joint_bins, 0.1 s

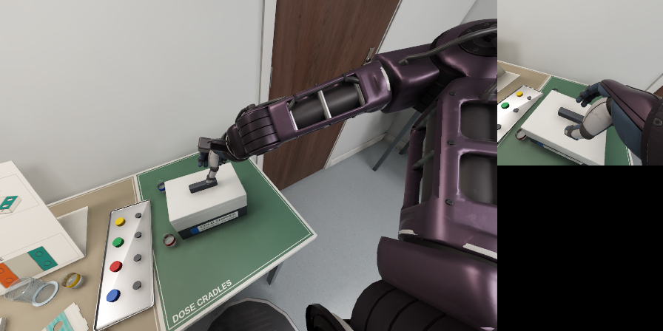R joints 125 40 -120 132 63 -43 112, 429 2 232, -8 46 -88, 99 12 -2, 45, tips 13 10 105, 20 68 105, 5 68 105, -9 34 55, -18 33 50. Torso joints 628. Base. Camera 128 -23 550, 66 -18 -72, -26 -96 0

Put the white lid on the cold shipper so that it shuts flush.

done
